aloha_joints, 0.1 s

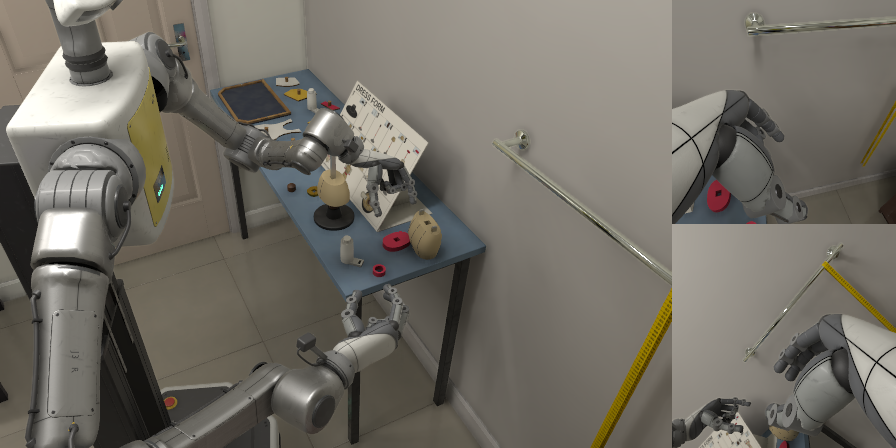R joints -3 67 -33 123 37 14 99, 502 -235 1160, 10 99 -3, 99 -10 4, 37, tips 14 24 134, 26 77 135, 7 77 135, -11 43 71. L joints 24 27 -39 125 6 -86 91, 602 96 1099, 22 -49 -84, -91 -42 1, 50, tips 11 -5 134, 16 -96 136, 7 -47 79, -11 -44 70. Torso joints 910. Base. Camera 385 -935 1916, 6 77 -64, 100 -9 -1
[0.418, 0.472, -0.674, 2.176, 0.109, -1.501, 1.587, 0.49, 0.011, -0.005, 0.134, 0.016, -0.096, 0.136, 0.007, -0.047, 0.079, -0.011, -0.044, 0.070, -0.055, 1.169, -0.579, 2.155, 0.646, 0.253, 1.732, 0.35, 0.014, 0.024, 0.134, 0.026, 0.077, 0.135, 0.007, 0.077, 0.135, -0.011, 0.043, 0.071, 0.910, 0.000, 0.000, 0.000]

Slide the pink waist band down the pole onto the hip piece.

[0.366, 0.435, -0.693, 2.134, -0.043, -1.537, 1.696, 0.53, 0.010, -0.002, 0.134, 0.016, -0.100, 0.136, 0.006, -0.047, 0.080, -0.011, -0.044, 0.072, -0.055, 1.168, -0.579, 2.154, 0.645, 0.253, 1.731, 0.35, 0.014, 0.025, 0.134, 0.026, 0.077, 0.135, 0.007, 0.077, 0.135, -0.011, 0.043, 0.072, 0.911, 0.000, 0.000, 0.000]
